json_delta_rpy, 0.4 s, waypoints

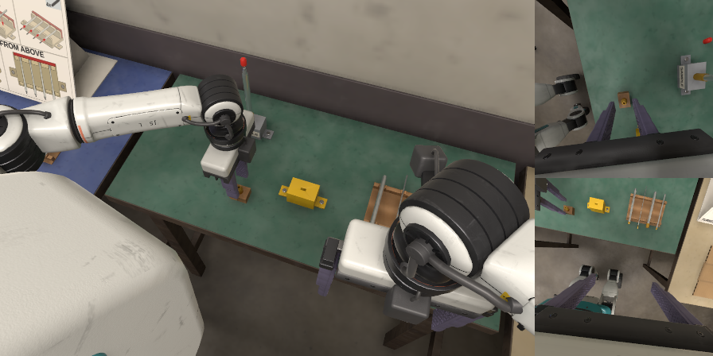R 313 -202 284, 0 0 -100, 0 -100 0, 128. L 524 86 61, -1 0 -100, 100 -4 -1, 40. Camera 174 -123 797, 45 18 -87, 31 -95 -4

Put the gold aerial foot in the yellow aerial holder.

{"right": {"position": {"x": 0.1, "y": 0.0, "z": 0.0}}, "left": {"position": {"x": -0.3, "y": -1.1, "z": -24.6}, "rotation": {"roll": 0.0, "pitch": -0.1, "yaw": -0.1}, "grip": 0.21}}
